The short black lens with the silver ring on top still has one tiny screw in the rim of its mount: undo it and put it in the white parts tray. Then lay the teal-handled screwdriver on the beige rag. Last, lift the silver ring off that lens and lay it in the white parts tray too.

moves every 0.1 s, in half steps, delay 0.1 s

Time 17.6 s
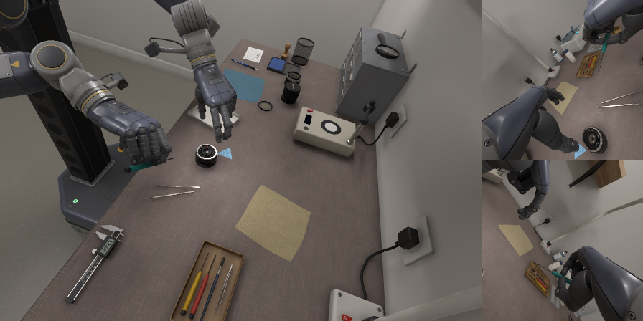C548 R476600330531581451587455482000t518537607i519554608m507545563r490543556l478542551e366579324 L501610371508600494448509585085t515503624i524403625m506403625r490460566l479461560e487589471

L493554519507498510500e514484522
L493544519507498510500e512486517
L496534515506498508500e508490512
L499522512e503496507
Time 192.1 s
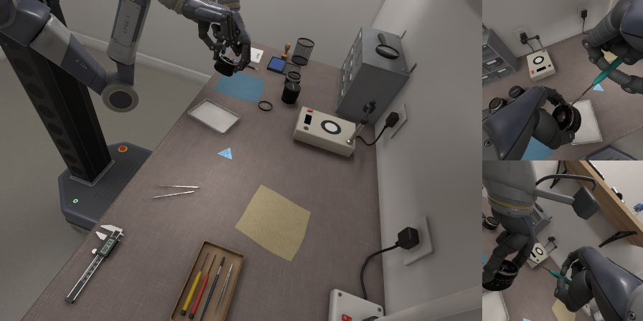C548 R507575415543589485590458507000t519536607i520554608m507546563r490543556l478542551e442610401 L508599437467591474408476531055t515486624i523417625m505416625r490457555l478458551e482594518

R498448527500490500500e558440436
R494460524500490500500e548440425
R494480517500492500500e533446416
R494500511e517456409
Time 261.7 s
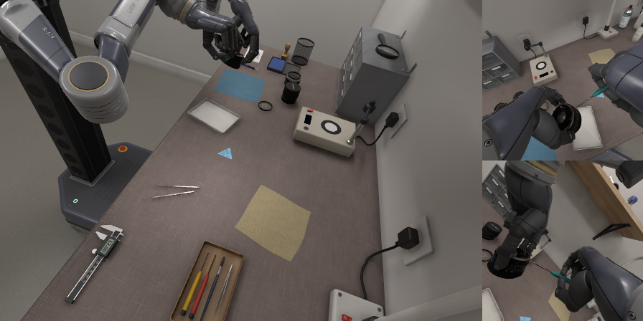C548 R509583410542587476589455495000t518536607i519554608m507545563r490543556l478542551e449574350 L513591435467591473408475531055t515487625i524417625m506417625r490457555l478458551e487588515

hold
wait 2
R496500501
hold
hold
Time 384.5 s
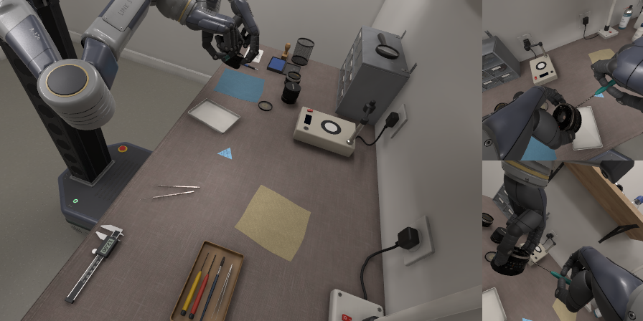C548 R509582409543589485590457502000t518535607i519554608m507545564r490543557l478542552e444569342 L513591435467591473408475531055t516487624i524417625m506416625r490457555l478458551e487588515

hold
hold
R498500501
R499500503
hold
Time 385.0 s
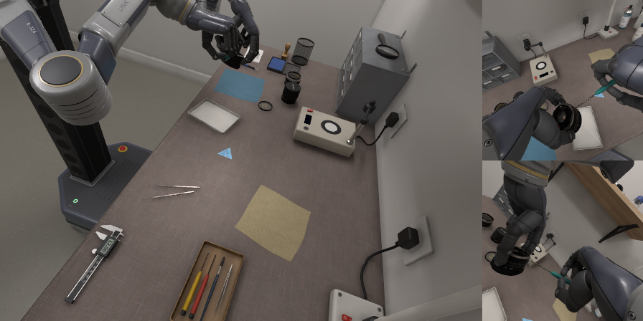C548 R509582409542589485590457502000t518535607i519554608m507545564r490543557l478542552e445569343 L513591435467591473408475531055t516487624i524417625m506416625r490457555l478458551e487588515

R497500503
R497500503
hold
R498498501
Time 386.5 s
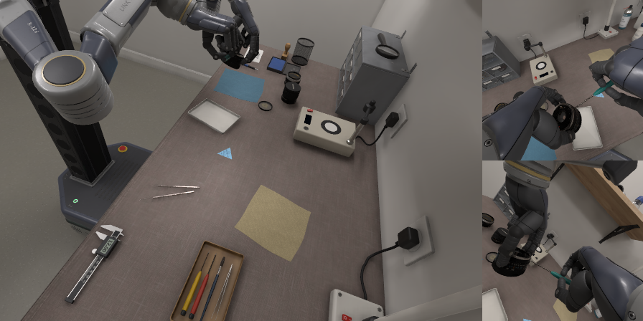C548 R510583410542589485590457502000t518535607i519554608m507545564r490543557l478542552e445569343 L513591435467591473408475531055t516487624i524417625m506416625r490457555l478458551e487588515

hold
R499500503
hold
hold
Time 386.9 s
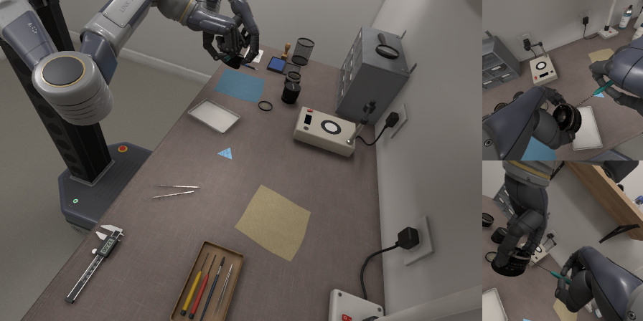C548 R510583410542589485590457502000t518535607i519554608m507545564r490543557l478542552e445569343 L513591435467591473408475531055t516487624i524417625m506416625r490457555l478458551e487588515

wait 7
R496498500
R496496500
R496496500
hold
hold
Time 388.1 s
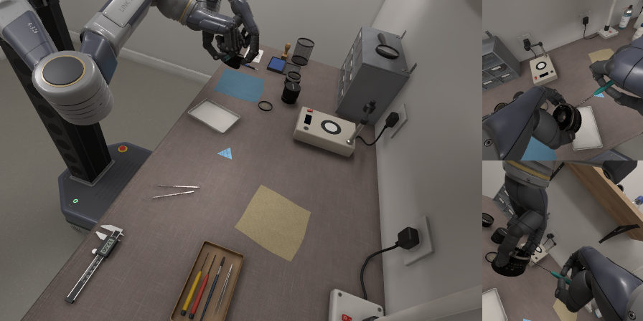C548 R510582410542589485590457502000t518535607i519554608m507545564r490543557l478542552e445569343 L513591435467591473408475531055t516487624i524417625m506416625r490457555l478458551e487588515

R498500501
R499500503
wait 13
R496500501
hold
hold
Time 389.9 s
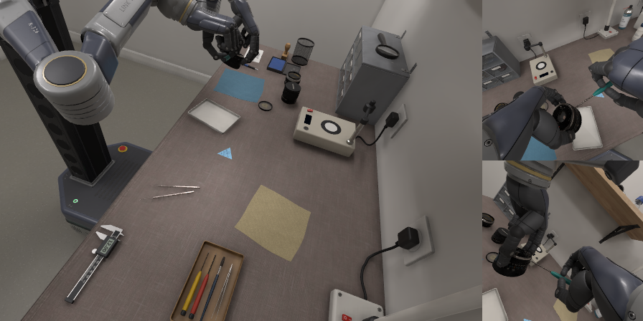C548 R510583410542589485590457502000t518535607i519554608m507545564r490543557l478542552e445569343 L513591435467591473408475531055t516487624i524417625m506416625r490457555l478458551e487588515

hold
hold
hold
hold
hold
R498498501
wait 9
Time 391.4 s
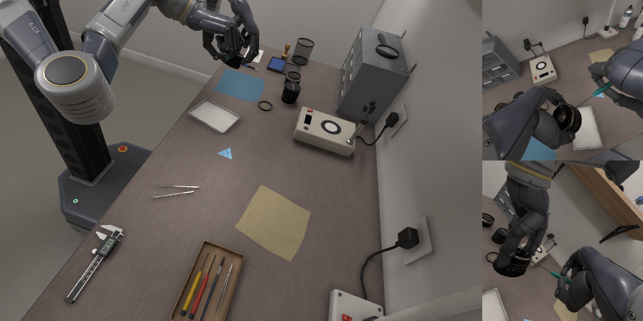C548 R510583410542589485590457502000t518535607i519554608m507545564r490543557l478542552e445569343 L513591435467591473408475531055t516487624i524417625m506416625r490457555l478458551e487588515

R497500499496494484500
R496500500493490471500
R494500500493488466500
R494500500492486464500e465520473
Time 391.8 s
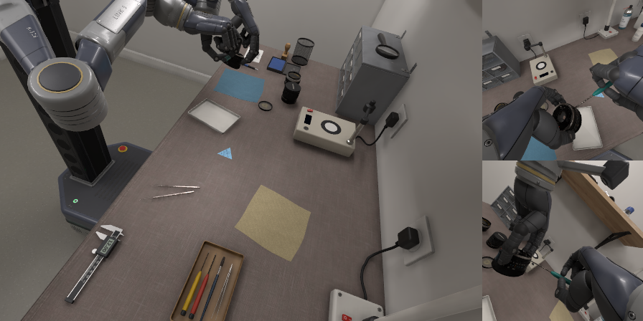C548 R510582410558580485581443509000t518535607i519554608m507545564r490543557l478542552e441573340 L513591435467591473408475531055t516487624i524417625m506416625r490457555l478458551e487588515

R494500500492486464500
R496500500492488464500
R496500500492488464500
R496500500492486464500e460526480
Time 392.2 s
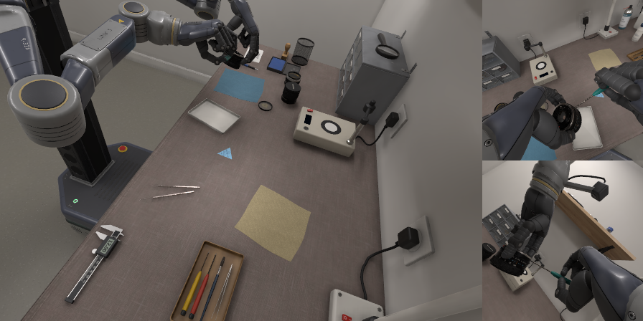C548 R510582410579560487562424520000t518535607i519554608m507545564r490543557l478542552e433579335 L513591435467591473408475531055t516487624i524417625m506416625r490457555l478458551e487588515

R496500500492486464500
R496500500492488464500
R496500500492488464500e463526489
R496500500492486464500
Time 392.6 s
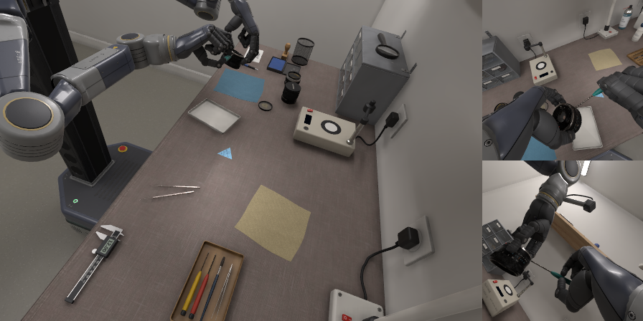C548 R510582411593537493537412530000t518535607i519554608m507545564r490543557l478542552e425585332 L513591435467591473408475531055t516487624i524417625m506416625r490457555l478458551e487588515

R496500500492486464500
R497500499492488464500e485508495
R497500499490488465500
R498500501490486465500
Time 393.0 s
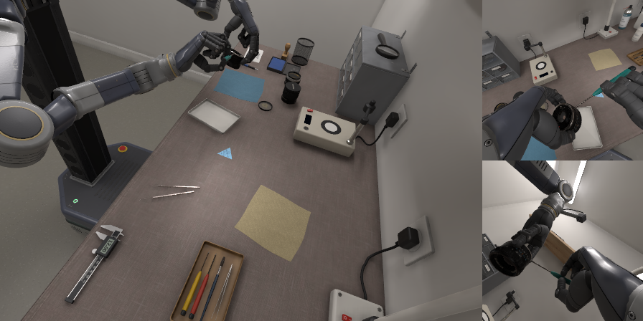C548 R510581411599511501510408538000t518535607i519554608m507545564r490543557l478542552e421587331 L513591435467591473408475531055t516487624i524417625m506416625r490457555l478458551e487588515

R496500501492486464500
R496500501492486464500
R496500501492486464500
R498500501492488464500
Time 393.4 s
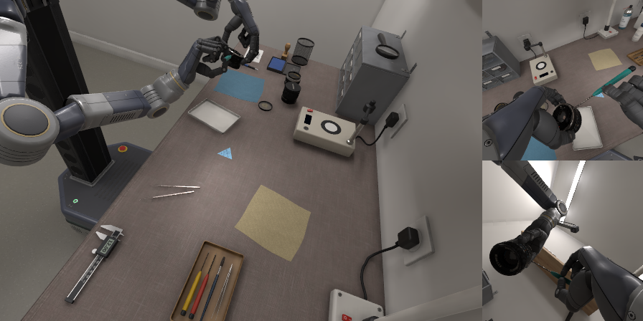C548 R510581411598485512481412543000t518535607i519554608m507545564r490543557l478542552e424585332 L513591435467591474408475531055t516487624i524417625m506416625r490457555l478458551e487588515

R498500501492488464500
R498500501492486464500
R497500499493486466500
R497500499492488469500
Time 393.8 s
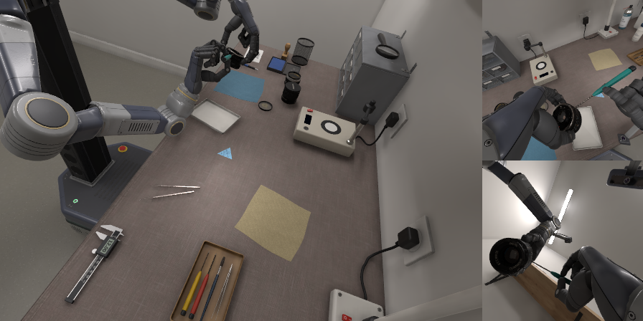C548 R509580411589460523454423544000t518535607i519554608m507545564r490543557l478542552e430585336 L513591435467591473408475531055t516487624i524417625m506416625r490457555l478458551e487588515

R498500501494494481500
hold
hold
hold
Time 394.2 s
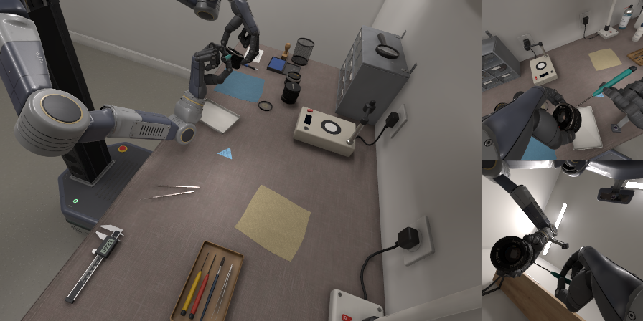C548 R509580411584454527446428545000t518535607i519554608m507545564r490543557l478542552e433585337 L513591435467591473408475531055t516487624i524417625m506416625r490457555l478458551e487588515

hold
hold
R497498499
hold
R497496497
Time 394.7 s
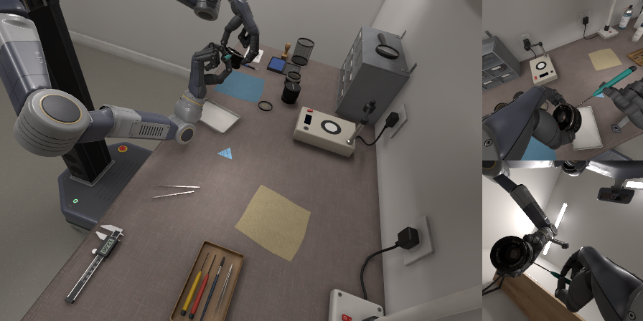C548 R509580411585454527447428545000t518535607i519554608m507545564r490543557l478542552e432585337 L513591435467591473408475531055t516487624i524417625m506416625r490457555l478458551e487588515

hold
R497498497i501496498
R496496495
R497496493
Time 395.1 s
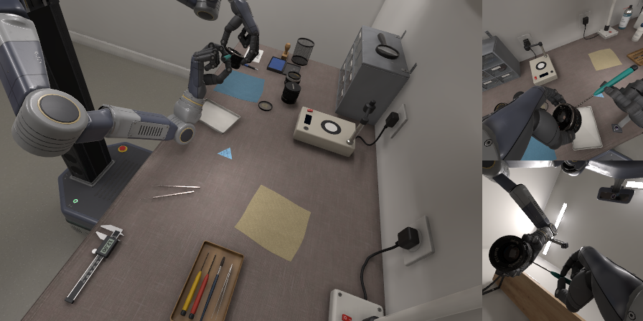C548 R509580410585454526447428545000t518536607i519554609m507545564r490543557l478542552e432584337 L513591435467591473408475531055t516487624i524417625m506416625r490457555l478458551e487588515

R497496493501500502500
R496494495504506516500
R497494497510514535500
R497494497513522555500
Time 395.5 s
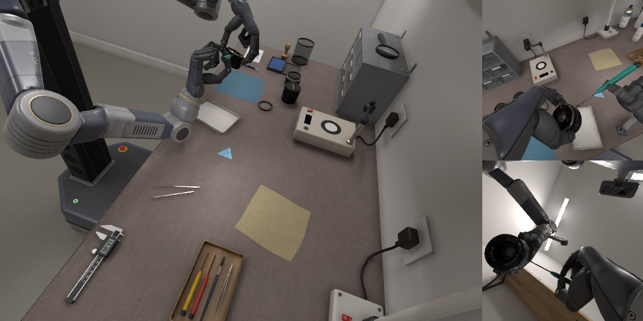C548 R509579409591465520459420544000t518536607i519554609m507545564r490543557l478542552e428584333 L513591435467591473408475531055t516487624i524417625m506416625r490457555l478458551e487588515

R497492497516526567500
R496494500514522561500e440532485
R498496501510518552500e444558505
R499494498510518548500e454570520
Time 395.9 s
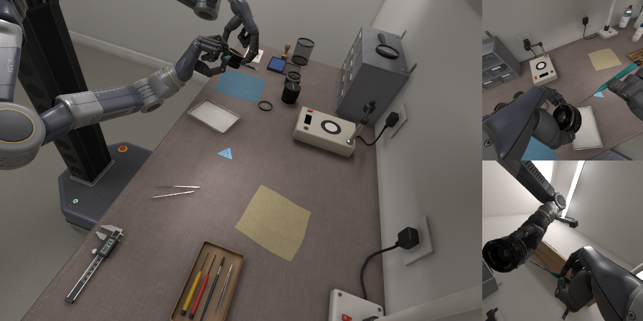C548 R510580408600508502507408539000t518536607i519554609m507545564r490543557l478542552e414591330 L513591435467591473408476531055t516487624i524417625m506416625r490457555l478458551e487588515

R499492498512516545500e478556526
R499494498512516545500
R501496497510516546500
R502498499510516546500
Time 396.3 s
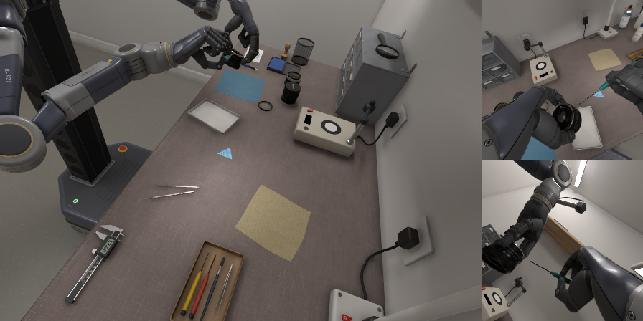C548 R510580407591541492542414528000t518536607i519554609m507545564r490543557l478542552e417595334 L513591435467591474408476531055t516487624i524417625m506416625r490457555l478458551e487588515

R502500499510518548500
R503498497512522558500e584464531
R505498496513524566500
R502500499514520561500
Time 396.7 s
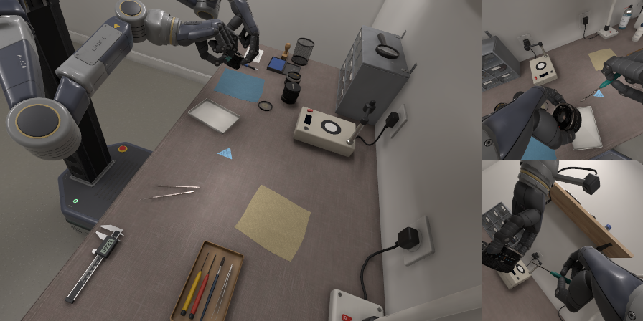C548 R510581405564576485577437512000t518536607i519554609m507545564r490543557l478542552e434586339 L513591434467591474408475531055t516487624i524417625m506416625r490457555l478458551e487588515

R500500500511518549500
R512510491507512529500
R527522483502504510500
R542536477
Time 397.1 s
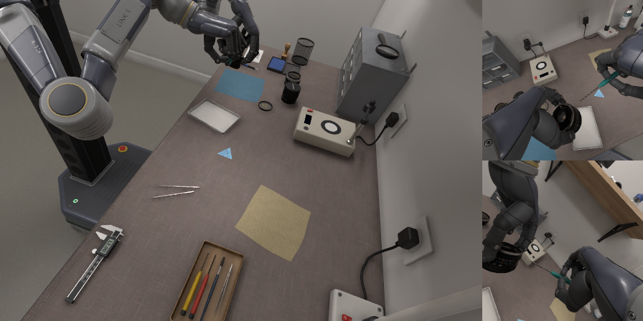C548 R513584404542589485591458502000t518536607i519554609m507545564r490543557l478542552e441582344 L513591435467591473408475531055t516487624i524417625m506416625r490457555l478458551e487588515

R555548476e485520495
R561552480e492516501
R560552489e499516509
R552546496
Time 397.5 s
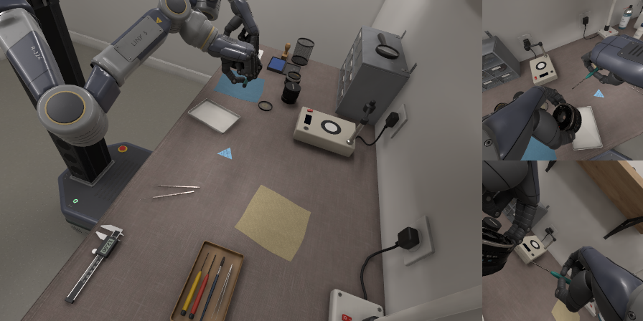C548 R526595400542590485591458502000t518536607i519554609m507545564r490543557l478542552e440586344 L513591435467591473408475531055t516487624i524417625m506416625r490457555l478458551e487588515

R541538501
R533528502
R525522503
R518518501
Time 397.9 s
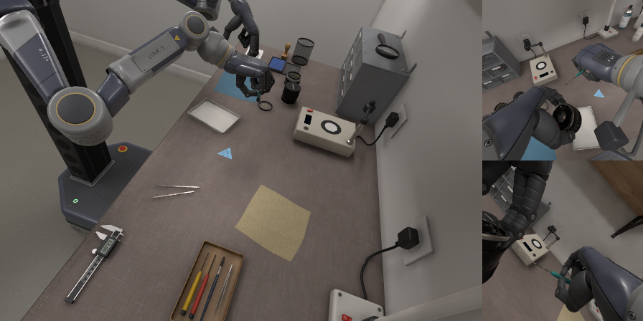C548 R535602400542589485590457502000t518536607i519554609m507545564r490543557l478542552e441588347 L513591435467591473408476531055t516487624i524417625m506416625r490457555l478458551e487588515

R513512501
R507506501
hold
hold
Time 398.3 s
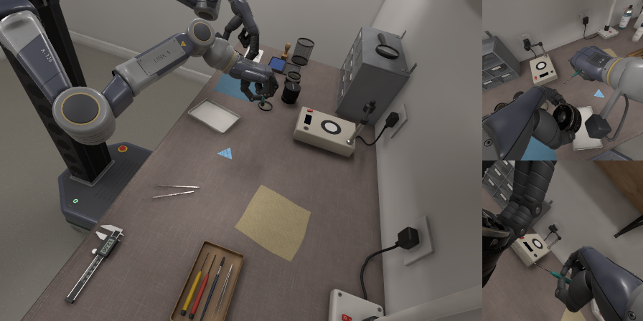C548 R537604400543589485590457502000t518536607i519554609m507545564r490543557l478542552e441589348 L513591435467591473408475531055t516487624i524417625m506416625r490457555l478458551e487588515

hold
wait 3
Re504486494
R498498501e509460484
Re511442478
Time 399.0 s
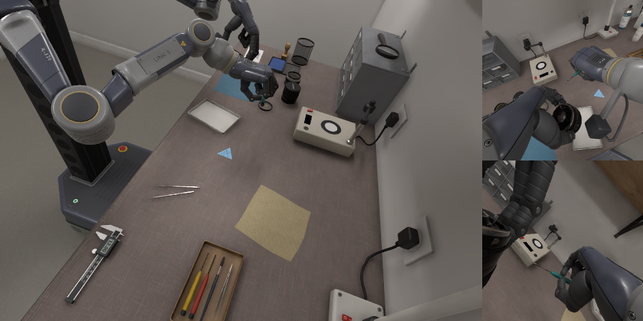C548 R537604400543589485590457502000t518536607i519554609m507545564r490543557l478542552e442585347 L513591435467591473408475531055t516487624i524417625m506416625r490457555l478458551e487588515

Re512436482
Re511434485
Re510430487
Re509446494
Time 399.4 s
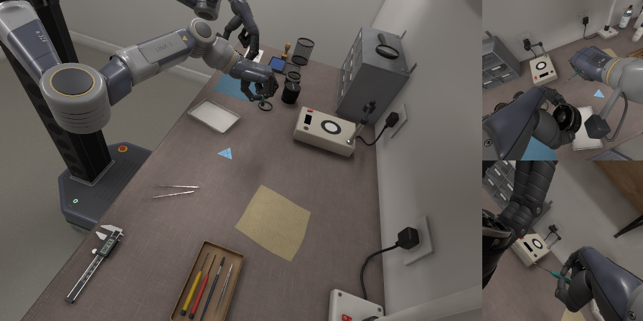C548 R537604400543589485590457502000t518536607i519554609m507545564r490543557l478542552e444571343 L513591435467591473408475531055t516487624i524417625m506416625r490457555l478458551e487588515

hold
hold
hold
R480482497
